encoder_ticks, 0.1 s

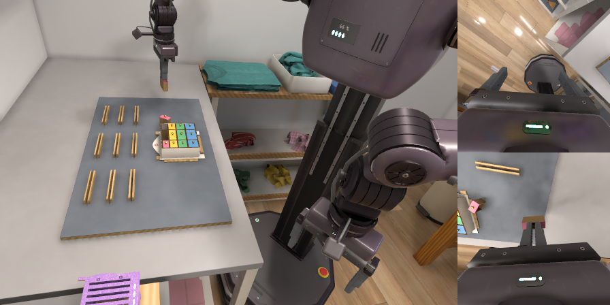R joints 78 120 -104 103 -64 0 -85, 181 -594 124, 0 -1 -100, -38 -93 0, 6. L joints 82 46 -103 110 -74 -11 153, 406 177 111, 0 0 -100, 0 -100 0, 110. Torso joints 807. Base. Camera 771 192 564, -63 -47 -62, -67 73 14
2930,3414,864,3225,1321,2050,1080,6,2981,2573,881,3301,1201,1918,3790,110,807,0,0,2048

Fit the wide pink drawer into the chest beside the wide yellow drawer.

2945,3414,878,3247,1292,2041,1200,0,2984,2572,883,3303,1197,1921,3793,110,804,0,0,2048
